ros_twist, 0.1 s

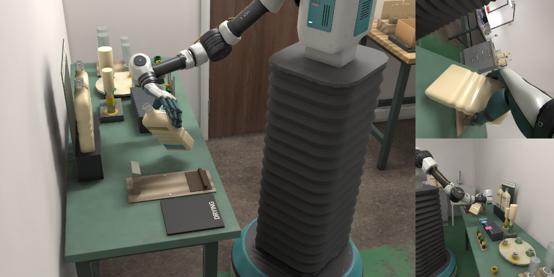R 460 -315 157, 47 35 -81, -26 93 25, 96, tips 16 -11 123, 21 106 123, 4 106 124, -12 107 122, -28 105 102. Base. Camera 1414 731 987, -63 -56 -53, -67 74 1

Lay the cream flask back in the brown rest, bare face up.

twist: {linear: {x: 0.055, y: 0.077, z: -0.019}, angular: {x: -0.15, y: 0.98, z: -0.36}}
gripper: {position: 0.087}
thumb: {thumb_x: -0.012, thumb_y: -0.003, thumb_z: 0.003}
index: {index_x: 0.000, index_y: 0.000, index_z: 0.000}
middle: {middle_x: 0.000, middle_y: 0.000, middle_z: 0.000}
ring: {ring_x: 0.000, ring_y: 0.000, ring_z: 0.000}
little: {little_x: 0.000, little_y: 0.000, little_z: 0.000}
cmd_vel: {linear: {x: 0.000, y: 0.000}, angular: {z: 0.00}}
